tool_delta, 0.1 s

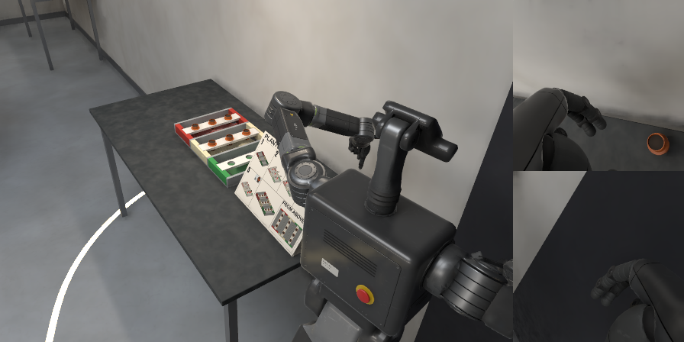R 686 994 804, 0 100 0, 45 0 89, 52, tips 15 13 125, 24 80 125, 7 80 125, -10 40 66, -21 39 60. L 405 938 1359, 0 100 0, -22 0 -97, 46, tips 15 -17 124, 23 -79 126, 6 -79 125, -10 -40 65, -21 -39 59. Base. Camera 1157, 0 59 81, 100 -1 0

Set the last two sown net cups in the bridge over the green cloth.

R500500500500500500501t500500500i500500500m500501501r500501499l500500500 L513489534500500499505t500504500i500498500m500499500r500500501l500500501 B500500500
